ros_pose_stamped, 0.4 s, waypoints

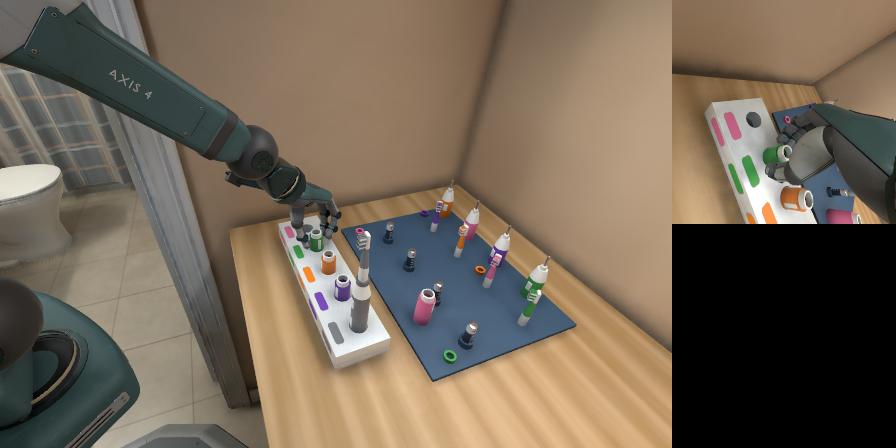R 481 -186 66, -5 -14 -99, 97 -23 -2, 34, tips 15 22 124, 22 71 125, 4 71 125. Base. Camera 53 -459 485, 70 38 -61, 49 -87 2
pose: {position: {x: 0.4814, y: -0.1858, z: 0.0665}, orientation: {x: 0.783, y: 0.618, z: -0.064, w: 0.036}}
gripper: {position: 0.0336}
thumb: {thumb_x: 0.0152, thumb_y: 0.0224, thumb_z: 0.1243}
index: {index_x: 0.0216, index_y: 0.0711, index_z: 0.1250}
middle: {middle_x: 0.0041, middle_y: 0.0709, middle_z: 0.1249}
base: {forward: 0.0000, left: 0.0000, turn_left: 0.000}

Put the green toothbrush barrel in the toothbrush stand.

pose: {position: {x: 0.4804, y: -0.1839, z: 0.0656}, orientation: {x: 0.635, y: 0.739, z: -0.155, w: 0.166}}
gripper: {position: 0.0340}
thumb: {thumb_x: 0.0152, thumb_y: 0.0221, thumb_z: 0.1239}
middle: {middle_x: 0.0041, middle_y: 0.0708, middle_z: 0.1249}
